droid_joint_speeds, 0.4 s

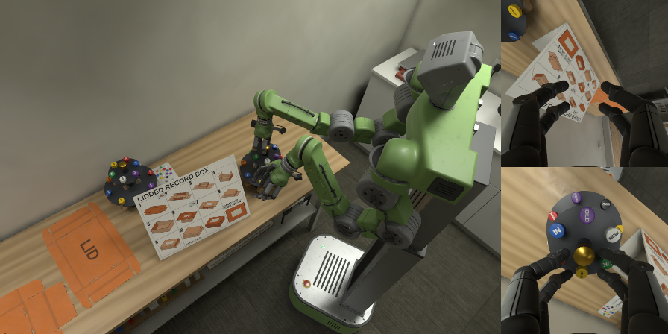R joints -21 13 69 30 60 -148 -19, 553 -16 228, -1 0 -100, -19 98 0, 40, tips 19 -28 146, 18 28 147, -18 28 146, -18 -28 146. L joints -9 -38 74 106 95 150 55, 439 238 310, 47 30 -83, -55 84 0, 46, tips 19 31 147, 18 -31 146, -18 -31 147, -18 31 146. Torso joints 762. Base. Camera 174 880 1324, 27 -55 -79, -88 -48 4

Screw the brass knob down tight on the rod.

[-0.07, -0.06, 0.07, -0.01, -0.01, 0.00, -2.15, 0.68, 0.000, 0.000, 0.000, 0.000, 0.000, 0.000, 0.000, 0.000, 0.000, 0.000, 0.000, 0.000, 0.00, 0.00, -0.01, 0.00, 0.00, 0.00, 0.00, 0.64, 0.000, 0.000, 0.000, 0.000, 0.000, 0.000, 0.000, 0.000, 0.000, 0.000, 0.000, 0.000, 0.001, 0.000, 0.000, 0.000]
